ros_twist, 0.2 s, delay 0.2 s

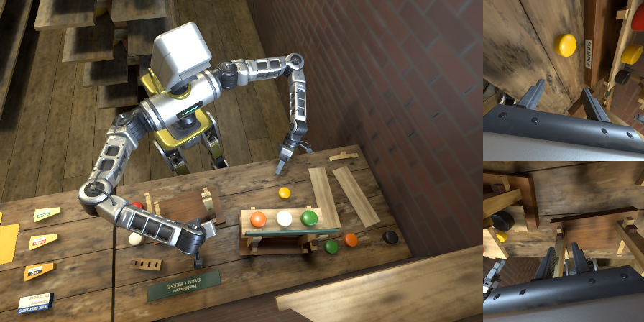R 486 -204 242, -21 24 -95, -32 -93 -17, 31. L 445 229 127, 26 -54 -80, 35 -72 60, 70. Base. Camera 667 -215 1119, -32 29 -90, 61 79 4

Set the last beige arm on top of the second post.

right_twist: {linear: {x: -0.146, y: -0.004, z: 0.191}, angular: {x: 0.23, y: -0.73, z: 0.05}}
right_gripper: {position: 0.031}
left_twist: {linear: {x: 0.084, y: 0.222, z: -0.062}, angular: {x: 0.61, y: 0.06, z: 0.63}}
left_gripper: {position: 0.070}
cmd_vel: {linear: {x: 0.000, y: 0.000}, angular: {z: 0.00}}
